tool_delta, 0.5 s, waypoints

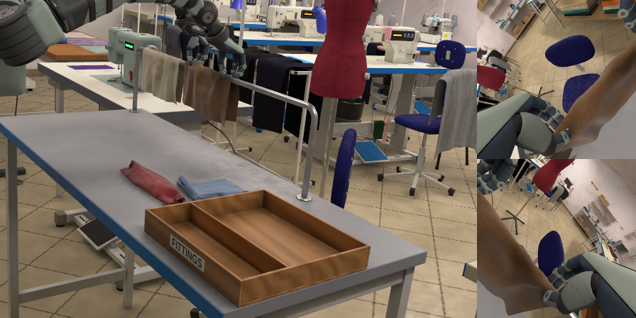R 1 293 1721, 5 100 5, 79 -7 60, 12, tips 13 28 104, 18 52 105, 3 53 105, -11 50 103. L -108 292 1877, -16 98 -12, -80 -20 -56, 11, tips 13 -29 103, 18 -52 105, 3 -52 104, -11 -49 103. Base. Camera 1354, 3 30 95, 100 -9 0

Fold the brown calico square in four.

R500500497500500500490t500506498i500496499m500499500r501497500 L500500498500500500495t500497500i500503499m500501500r500501500 B500500500
